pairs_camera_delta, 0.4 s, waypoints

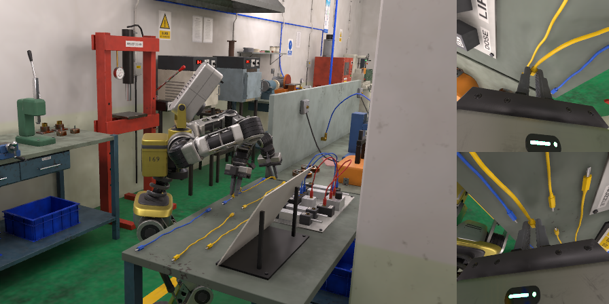R 25 180 1970, -18 98 -6, 83 12 -54, 13. L 231 120 2259, 27 85 44, -92 10 37, 13. Base. Camera 672, 4 -97 -22

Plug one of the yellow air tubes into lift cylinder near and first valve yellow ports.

R: position x=+74 y=-29 z=+21 rotation rx=+16.5 ry=+5.6 rz=-11.5 grip=-13 | L: position x=+33 y=-19 z=-34 rotation rx=-20.9 ry=-13.4 rz=-1.5 grip=-12 | base forward=+0 left=+0 turn_left=+0.0
